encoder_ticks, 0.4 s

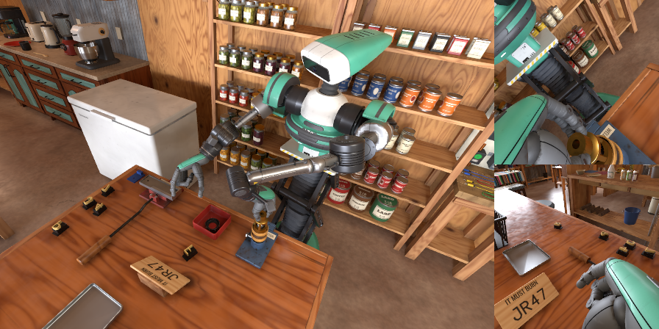R joints 46 28 -33 104 13 -88 96, 612 -158 213, 48 40 -78, 63 -77 0, 48, tips 15 3 125, 15 90 126, 7 43 74, -10 41 66, -21 40 59. L joints 100 2 -110 41 128 -115 -147, 491 65 173, 2 2 -100, 99 -11 2, 19, tips 14 -28 124, 24 -62 125, 7 -64 124, -10 -43 56, -22 -42 51. Torso joints 368. Base. Camera 944 328 794, -62 -47 -62, -63 77 6
2576,2364,1671,3230,2193,1043,3144,48,15,3,125,15,90,126,7,43,74,-10,41,66,-21,40,59,3185,2075,796,2516,3510,737,381,19,14,-28,124,24,-62,125,7,-64,124,-10,-43,56,-22,-42,51,368,0,0,2048

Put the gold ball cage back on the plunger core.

2575,2364,1671,3229,2193,1044,3144,48,16,3,125,15,90,126,7,43,74,-10,41,65,-21,40,59,3184,2075,794,2515,3507,739,380,21,14,-27,124,24,-63,125,7,-66,124,-10,-43,56,-22,-42,51,368,0,0,2048
